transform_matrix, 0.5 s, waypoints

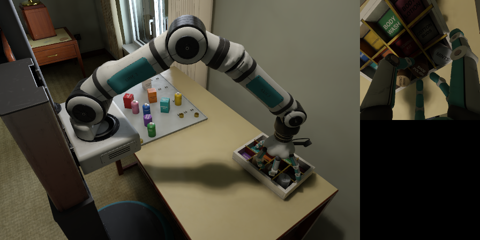R 575 -360 77, -1 0 -100, -100 -6 1, 48, tips 0 -33 146, 94 -30 143, 19 25 146, -19 25 146, -93 -30 143. Base. Camera -45 -661 799, 43 64 -64, 83 -55 0
matrix: 0.063 -0.998 -0.008 0.575 -0.998 -0.063 0.002 -0.360 -0.002 0.008 -1.000 0.077; gripper: 0.048; thumb: 0.000 -0.033 0.146; index: 0.094 -0.030 0.143; middle: 0.019 0.025 0.146; ring: -0.019 0.025 0.146; little: -0.093 -0.030 0.143
base: 0.000 0.000 0.000

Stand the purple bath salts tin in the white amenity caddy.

matrix: 0.588 -0.809 -0.005 0.531 -0.809 -0.588 -0.004 -0.264 0.000 0.006 -1.000 0.114; gripper: 0.059; thumb: 0.000 -0.038 0.146; index: 0.112 -0.037 0.129; middle: 0.021 0.030 0.146; ring: -0.022 0.029 0.146; little: -0.111 -0.036 0.132
